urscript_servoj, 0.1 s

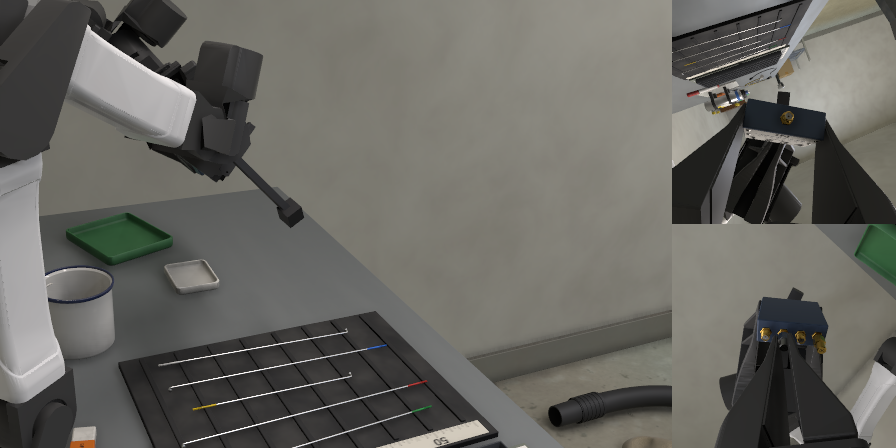R joints 39 -1 122 -9 48 -67, 366 52 182, 12 95 -29, -65 -14 -74, 7. L joints 15 -18 129 19 43 -66, 367 115 164, 31 -84 -43, 86 5 52, 54. Camera 40 -922 536, 41 82 -40, 90 -43 5
servoj([0.6743, -0.0164, 2.1330, -0.1488, 0.8374, -1.1628]) # right
rq_move(230) # right
servoj([0.2686, -0.3199, 2.2561, 0.3242, 0.7509, -1.1522]) # left
rq_move(70) # left

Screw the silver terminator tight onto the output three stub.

servoj([0.6505, 0.0188, 2.0505, -0.0924, 0.8125, -0.7761]) # right
rq_move(247) # right
rq_move(104) # left
